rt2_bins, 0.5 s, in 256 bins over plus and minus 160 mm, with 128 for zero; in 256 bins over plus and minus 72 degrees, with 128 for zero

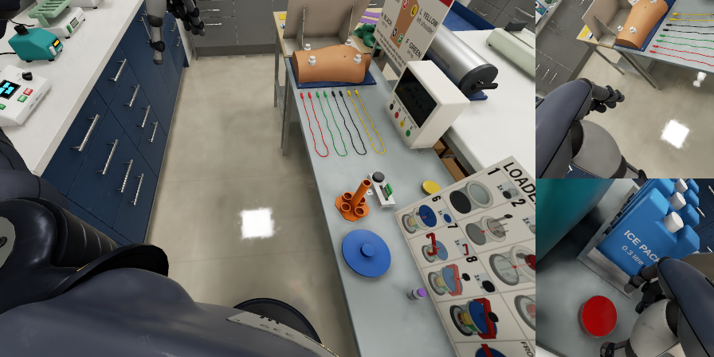R 246 -618 57, 5 3 -100, -51 86 0, 46, tips 15 5 124, 15 88 126, 7 44 74, -10 40 66, -21 39 59. L 447 357 455, 0 0 -100, -100 0 0, 96, tips 15 12 123, 21 -106 124, 4 -106 125, -13 -107 122, -28 -104 102. Base. Camera 116 30 652, 52 24 -82, 42 -91 0

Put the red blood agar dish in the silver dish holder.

0 129 129 101 128 129 129 133 128 128 128 128 128 128 128 128 128 128 128 128 128 128 128 128 128 128 128 128 128 0 128 128 128 128 128 128 128 128 128 128 128 128 128 128 128 128 128 128
